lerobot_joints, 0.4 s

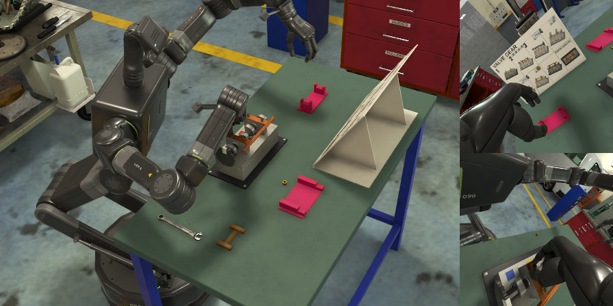R joints 111 39 -70 106 125 -82 -33, 399 -65 990, -1 0 -100, -28 96 0, 1, tips 15 36 124, 16 59 125, 6 44 73, -10 40 65, -21 39 58. L joints 141 55 -102 88 104 -75 12, 568 284 1062, 0 0 -100, -93 37 0, 46, tips 14 -16 125, 24 -76 125, 6 -77 125, -10 -40 66, -21 -39 59. Torso joints 152. Camera 797 -1372 2119, -22 71 -67, 97 23 -7
{"right_j1.pos": 111.0, "right_j2.pos": 39.4, "right_j3.pos": -69.8, "right_j4.pos": 105.9, "right_j5.pos": 125.5, "right_j6.pos": -81.9, "right_j7.pos": -32.9, "right_grip.pos": 1, "right_thumb_x.pos": 14.6, "right_thumb_y.pos": 35.6, "right_thumb_z.pos": 124.1, "right_index_x.pos": 16.1, "right_index_y.pos": 59.0, "right_index_z.pos": 125.1, "right_middle_x.pos": 6.3, "right_middle_y.pos": 43.5, "right_middle_z.pos": 73.1, "right_ring_x.pos": -10.2, "right_ring_y.pos": 40.1, "right_ring_z.pos": 65.0, "right_little_x.pos": -21.5, "right_little_y.pos": 39.3, "right_little_z.pos": 58.2, "left_j1.pos": 141.0, "left_j2.pos": 54.7, "left_j3.pos": -101.7, "left_j4.pos": 87.6, "left_j5.pos": 103.8, "left_j6.pos": -74.7, "left_j7.pos": 12.4, "left_grip.pos": 48, "left_thumb_x.pos": 14.5, "left_thumb_y.pos": -16.1, "left_thumb_z.pos": 124.8, "left_index_x.pos": 23.9, "left_index_y.pos": -76.4, "left_index_z.pos": 125.1, "left_middle_x.pos": 6.0, "left_middle_y.pos": -77.1, "left_middle_z.pos": 124.9, "left_ring_x.pos": -10.1, "left_ring_y.pos": -39.9, "left_ring_z.pos": 66.3, "left_little_x.pos": -21.0, "left_little_y.pos": -39.1, "left_little_z.pos": 59.3, "t1.pos": 152.0}

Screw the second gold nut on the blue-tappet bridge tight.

{"right_j1.pos": 121.1, "right_j2.pos": 46.7, "right_j3.pos": -77.0, "right_j4.pos": 120.6, "right_j5.pos": 107.8, "right_j6.pos": -69.3, "right_j7.pos": 12.3, "right_grip.pos": 0, "right_thumb_x.pos": 16.8, "right_thumb_y.pos": 49.0, "right_thumb_z.pos": 119.2, "right_index_x.pos": 17.8, "right_index_y.pos": 46.1, "right_index_z.pos": 120.4, "right_middle_x.pos": 6.3, "right_middle_y.pos": 43.6, "right_middle_z.pos": 68.9, "right_ring_x.pos": -10.1, "right_ring_y.pos": 40.1, "right_ring_z.pos": 60.8, "right_little_x.pos": -20.9, "right_little_y.pos": 39.7, "right_little_z.pos": 54.4, "left_j1.pos": 141.4, "left_j2.pos": 54.7, "left_j3.pos": -101.5, "left_j4.pos": 87.4, "left_j5.pos": 103.9, "left_j6.pos": -75.1, "left_j7.pos": 12.3, "left_grip.pos": 48, "left_thumb_x.pos": 14.6, "left_thumb_y.pos": -15.8, "left_thumb_z.pos": 124.0, "left_index_x.pos": 24.0, "left_index_y.pos": -76.5, "left_index_z.pos": 125.1, "left_middle_x.pos": 5.9, "left_middle_y.pos": -77.2, "left_middle_z.pos": 124.9, "left_ring_x.pos": -10.2, "left_ring_y.pos": -40.1, "left_ring_z.pos": 65.6, "left_little_x.pos": -20.6, "left_little_y.pos": -39.1, "left_little_z.pos": 59.5, "t1.pos": 149.7}
